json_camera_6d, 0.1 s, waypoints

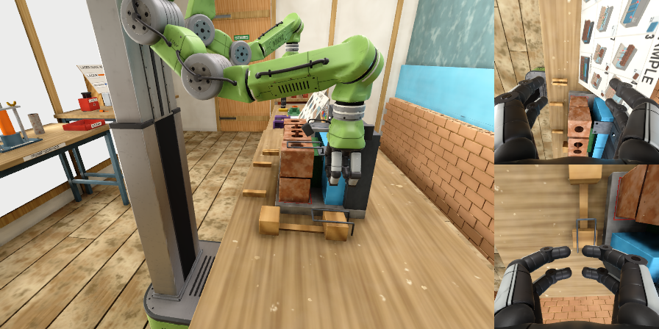R 211 39 550, 3 91 41, 17 -41 89, 14, tips 18 -15 130, 18 15 131, -18 15 131, -18 -15 131. L 207 -377 1141, 3 92 40, 99 2 -13, 98, tips 18 57 146, 18 -57 146, -18 -56 147, -18 57 146. Base. Camera 1167, -3 -92 -40
{"right": {"position": [0.211, 0.039, 0.550], "rotation": [-0.984, -0.042, 0.171, 0.173, -0.412, 0.895], "gripper": 0.014, "thumb": [0.018, -0.015, 0.130], "index": [0.018, 0.015, 0.131], "middle": [-0.018, 0.015, 0.131], "ring": [-0.018, -0.015, 0.131]}, "left": {"position": [0.207, -0.377, 1.141], "rotation": [0.131, -0.402, 0.906, 0.991, 0.024, -0.133], "gripper": 0.098, "thumb": [0.018, 0.057, 0.146], "index": [0.018, -0.057, 0.146], "middle": [-0.018, -0.056, 0.147], "ring": [-0.018, 0.057, 0.146]}, "base": [0.000, 0.000, 0.000]}

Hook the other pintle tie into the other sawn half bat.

{"right": {"position": [0.217, 0.080, 0.574], "rotation": [-0.986, -0.056, 0.156, 0.165, -0.422, 0.891], "gripper": 0.014, "thumb": [0.018, -0.015, 0.130], "index": [0.018, 0.015, 0.131], "middle": [-0.018, 0.015, 0.131], "ring": [-0.018, -0.016, 0.131]}, "left": {"position": [0.208, -0.377, 1.141], "rotation": [0.131, -0.402, 0.906, 0.991, 0.025, -0.132], "gripper": 0.098, "thumb": [0.018, 0.057, 0.146], "index": [0.018, -0.056, 0.147], "middle": [-0.018, -0.056, 0.147], "ring": [-0.018, 0.057, 0.146]}, "base": [0.000, 0.000, 0.000]}
